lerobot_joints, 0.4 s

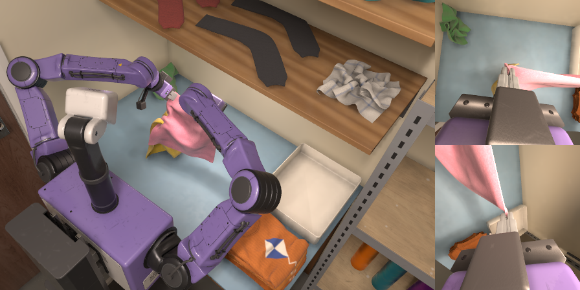R joints 150 21 64 103 -46 -85 10, 499 -37 320, 57 -3 -82, 82 -4 57, 2. L joints 155 48 51 117 -55 -80 75, 510 189 292, 56 -2 -83, -11 -99 -5, 4. Torso joints 641. Base. Camera -196 -507 1189, 53 37 -76, 61 -79 4
{"right_j1.pos": 149.6, "right_j2.pos": 21.4, "right_j3.pos": 63.9, "right_j4.pos": 103.4, "right_j5.pos": -46.0, "right_j6.pos": -85.1, "right_j7.pos": 10.4, "right_grip.pos": 3, "left_j1.pos": 155.0, "left_j2.pos": 48.4, "left_j3.pos": 51.2, "left_j4.pos": 117.2, "left_j5.pos": -54.9, "left_j6.pos": -79.6, "left_j7.pos": 74.9, "left_grip.pos": 4, "t1.pos": 641.2, "forward.pos": 0.0, "left.pos": 0.0, "turn_left.pos": 0.0}

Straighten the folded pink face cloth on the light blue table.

{"right_j1.pos": 151.0, "right_j2.pos": 31.4, "right_j3.pos": 60.5, "right_j4.pos": 111.6, "right_j5.pos": -50.2, "right_j6.pos": -83.7, "right_j7.pos": 8.1, "right_grip.pos": 2, "left_j1.pos": 148.8, "left_j2.pos": 38.2, "left_j3.pos": 53.4, "left_j4.pos": 117.3, "left_j5.pos": -58.4, "left_j6.pos": -73.9, "left_j7.pos": 84.1, "left_grip.pos": 0, "t1.pos": 640.4, "forward.pos": 0.0, "left.pos": 0.0, "turn_left.pos": 0.0}
